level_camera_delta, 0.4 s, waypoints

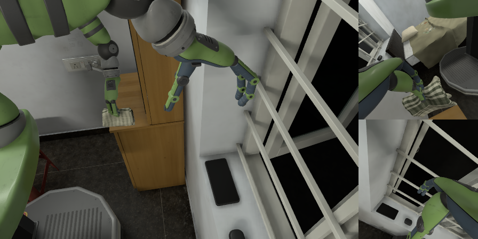R 39 340 338, 0 100 0, 99 0 15, 118, tips 15 -28 141, 23 110 144, 6 110 144. L -284 769 718, 0 100 0, -13 0 99, 5, tips 13 -25 147, 22 -43 144, 6 -46 143. Camera 1620, -2 76 66, 100 3 0

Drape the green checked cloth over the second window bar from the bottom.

R500500500500500500500 L500500499500500500495t502482499i497511494m499506497
